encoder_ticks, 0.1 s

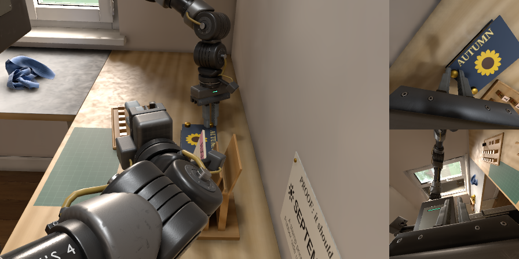R joints 61 50 -85 107 -22 53 -39, 392 -99 317, -40 92 0, 0 0 -100, 16. L joints 67 42 -94 78 -61 -9 64, 544 336 42, 7 -11 -99, -85 -53 0, 17. Torso joints 813. Base. Camera 484 -581 602, 1 84 -54, 100 1 4
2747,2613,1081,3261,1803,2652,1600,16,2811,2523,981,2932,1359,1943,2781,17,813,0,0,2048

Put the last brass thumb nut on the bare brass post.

2747,2614,1081,3261,1803,2652,1600,16,2822,2518,964,2921,1359,1967,2685,0,813,0,0,2048
